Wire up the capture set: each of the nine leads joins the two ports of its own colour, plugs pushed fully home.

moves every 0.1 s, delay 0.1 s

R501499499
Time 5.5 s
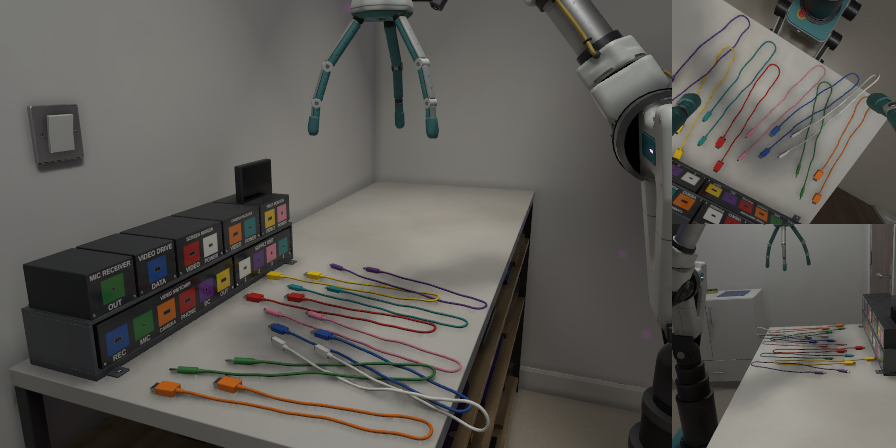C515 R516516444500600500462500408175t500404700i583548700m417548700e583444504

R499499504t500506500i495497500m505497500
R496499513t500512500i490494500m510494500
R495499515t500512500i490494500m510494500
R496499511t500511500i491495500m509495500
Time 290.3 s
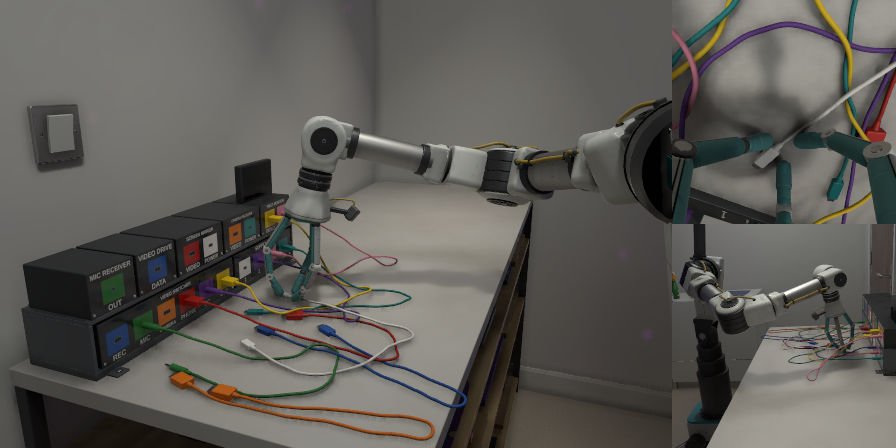C515 R478594487478598501460492409029t500479699i518510699m482510699e579543500

R492486500512499498500
R488487502510499498500
R485490503508499498500
R487493503
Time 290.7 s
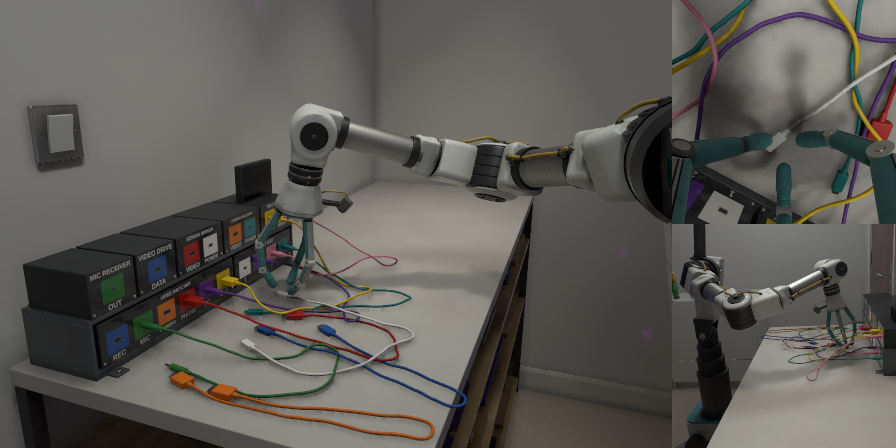C515 R474590489480597513461504408028t500480699i517510699m482510699e573540499

hold
hold
R500498499
hold
hold
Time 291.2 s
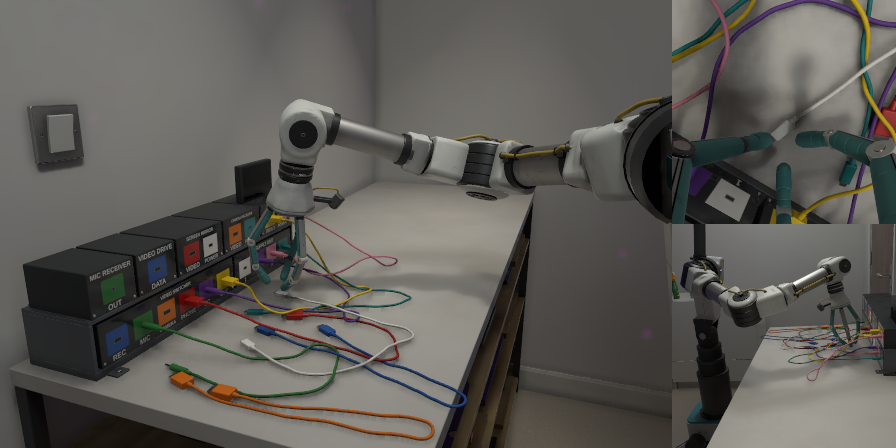C515 R472589489481597515461506408028t500480699i517510699m482510699e571540498

hold
R506503498
R510509497501501500500
R510513497
R506514498
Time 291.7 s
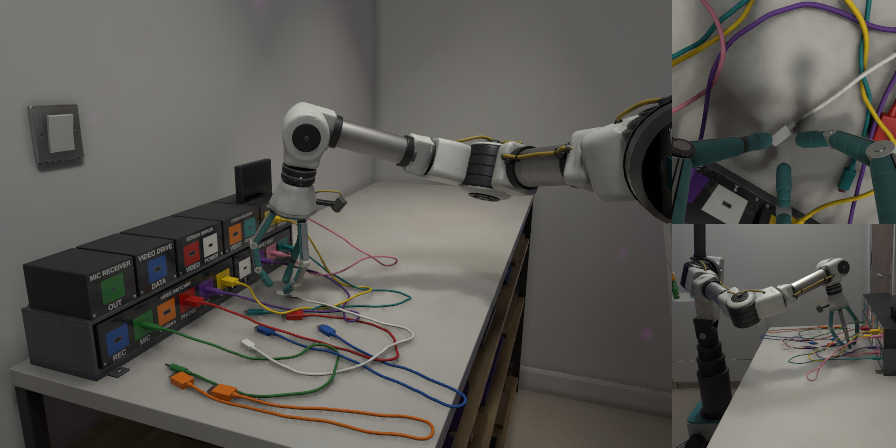C515 R474592489481597515461507408028t500480699i517510699m482510699e573541498

R502515499
R501515499t500502500i498499500m502499500
R501510499t500504500i496498500m504498500
R501509500500500500500t500504500m504498500
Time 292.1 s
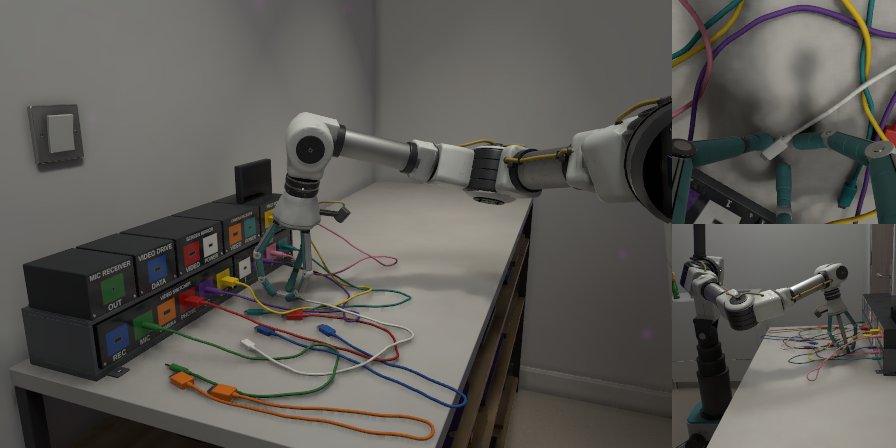C515 R475596489481597515461507408021t500482699i512507697m484509699e574542498

R500508501t500504500i500500502m504498500
R500507501t500505500i501500503m504498500
Rt500499500m504498500
Ri502499503m504498500
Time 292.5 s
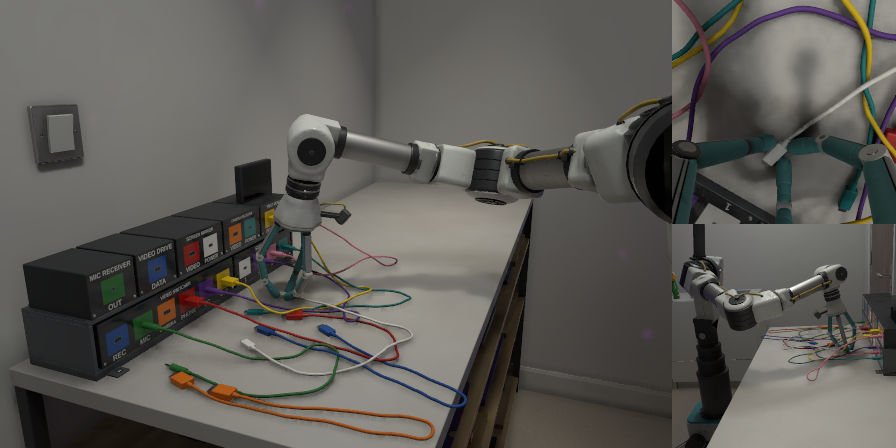C515 R475596489481597515460507408012t500485699i507506697m488507700e574542498

Ri505501503m504497500
R500507500m504497500
Rt500499501i506503503m505497500
hold
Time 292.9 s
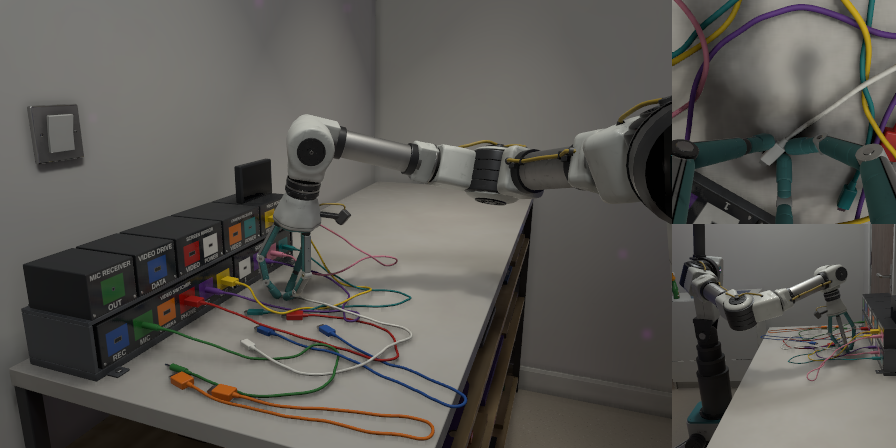C515 R475596489480597515461506408011t500483699i507504697m491505700e574543498

Ri504503502m501499499
Rt500504498i499500500m506496497
Rt500508497i493497498m511493495
Rt500511496i490494497m514491494
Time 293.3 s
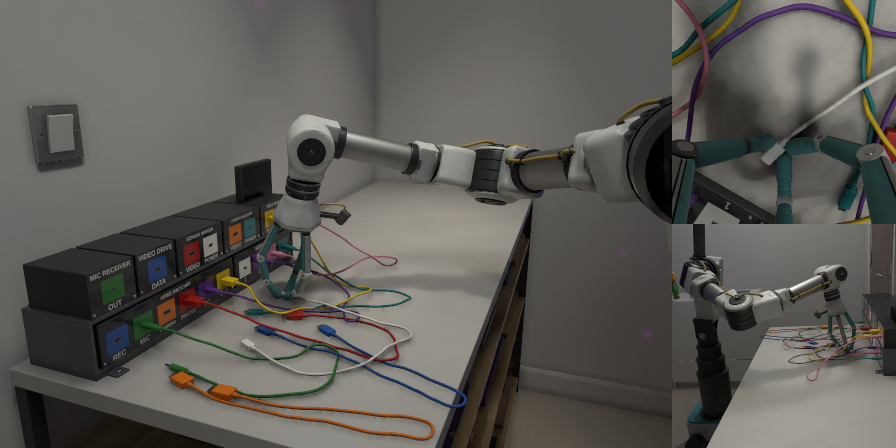C515 R475596489480597515461507408009t500483698i505504696m493505699e574543498

Rt500510497i492494497m512492495
Ri494494498
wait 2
R501498499
R500490500
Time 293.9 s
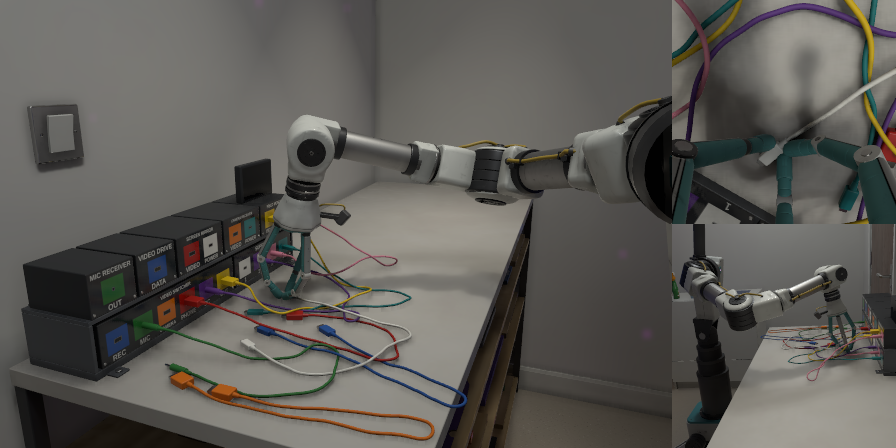C515 R475596489480597516460507408007t500484698i504503696m494504698e574543498

R497483502499496499500i495493497m511492496e498490501
R494476505499492500500t500508498i496494497m507493497
R489476510499486499500t500506499i497495498m505494498
R485480515499482499500m504495498
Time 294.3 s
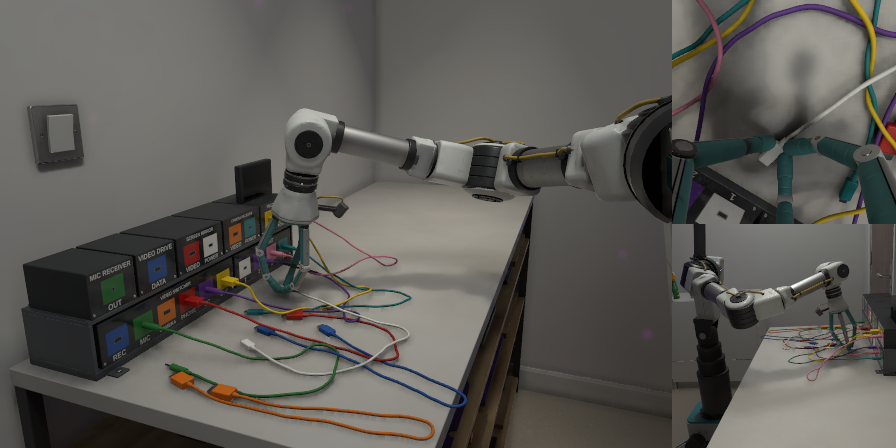C515 R473591490480597513466506406007t500483698i505503697m495504699e573539499

R482485516499484499500t500507498
R483490514500488499500i497496499
R488494508500493500500
hold
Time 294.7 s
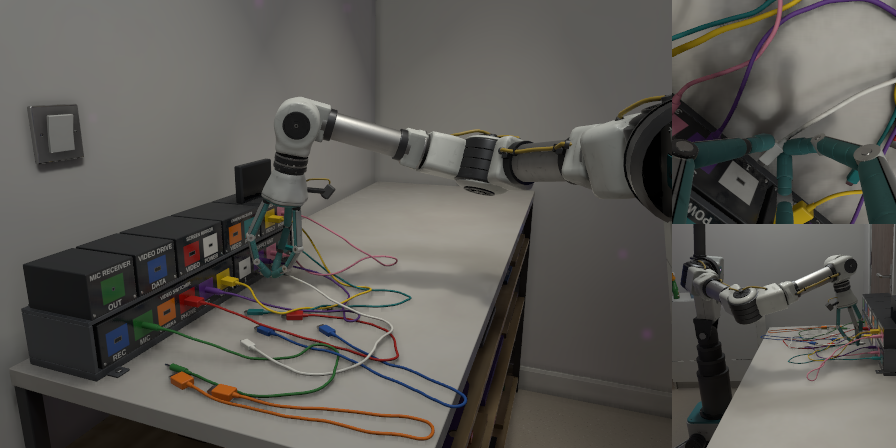C515 R467587495480598509483505402007t500483699i505503697m494504699e568537497

hold
hold
hold
Rt500508498i497495498m503494498
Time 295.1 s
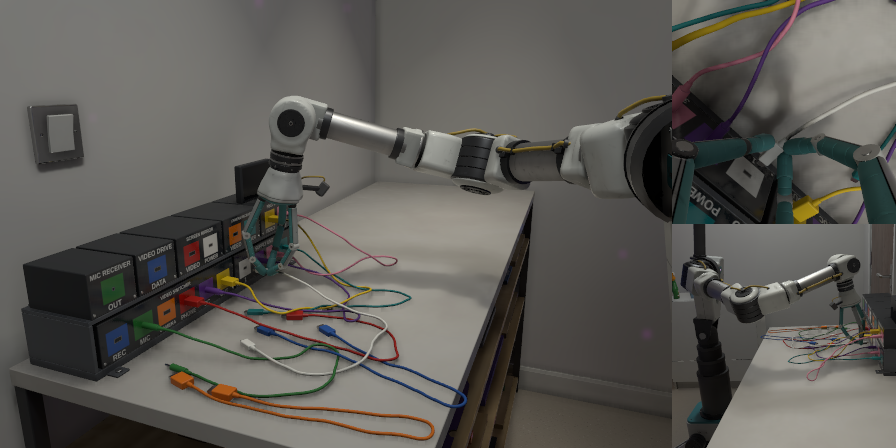C515 R466587496479597508484505401007t500483699i505503697m494504699e568537497

R498499500501501501500
R494500501501502502500
R490500502501502502500
R490500503
